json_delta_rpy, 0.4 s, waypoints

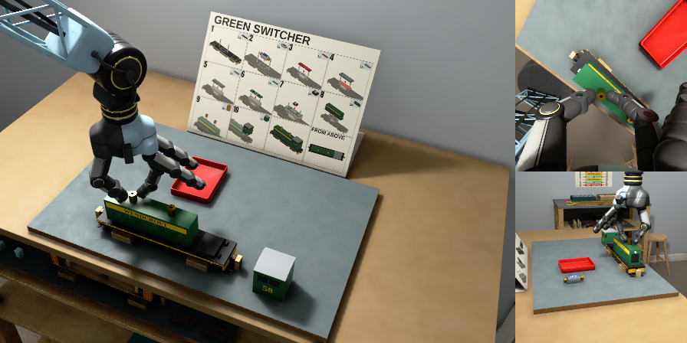R 513 -430 131, 0 0 -100, 29 -96 0, 15, tips 0 -21 176, 30 125 157, 0 18 178, -30 125 157. Camera -246 -617 857, 75 -5 -66, -2 -100 5

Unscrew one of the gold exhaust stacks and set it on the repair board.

{"arm": {"position": {"x": -0.5, "y": -0.2, "z": -0.3}, "rotation": {"roll": 0.0, "pitch": 0.0, "yaw": 6.0}, "grip": 0.00, "thumb": {"thumb_x": 0.0, "thumb_y": 4.3, "thumb_z": -1.2}, "index": {"index_x": 0.0, "index_y": -2.5, "index_z": 2.0}, "middle": {"middle_x": 0.0, "middle_y": -7.3, "middle_z": -2.4}, "ring": {"ring_x": 0.0, "ring_y": -1.5, "ring_z": 1.5}}}
